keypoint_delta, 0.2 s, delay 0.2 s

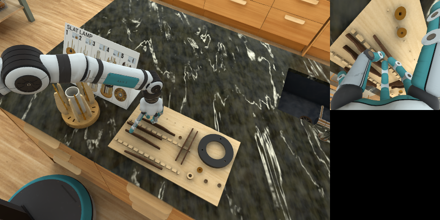R -5 886 542, 1 100 -2, 88 -1 -47, 13, tips 0 -14 147, 113 -36 129, 9 11 147, -9 12 147, -113 -37 129. Base. Camera 954, 6 83 55, 100 -7 0

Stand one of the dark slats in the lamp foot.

R486500507515501520482501481t500499500i500500500m500499500r499500500l500500500 B500500500
